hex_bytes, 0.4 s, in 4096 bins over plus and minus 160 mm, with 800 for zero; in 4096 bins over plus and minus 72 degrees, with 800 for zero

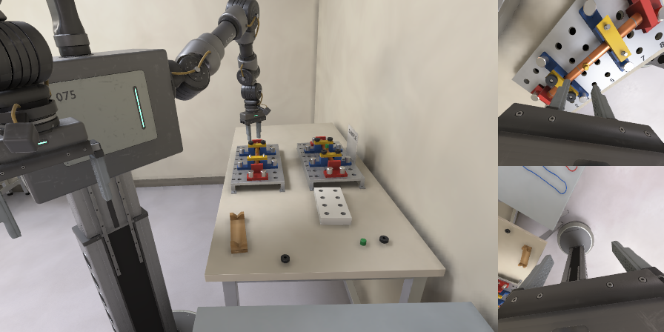R -284 221 352, 0 100 0, -71 0 -70, 110. L -4 459 1260, 0 100 0, -84 0 -55, 40. Camera 611, -3 43 90, 100 6 0

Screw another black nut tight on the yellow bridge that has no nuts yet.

800800800800800800000D439C98747FD804604A1D
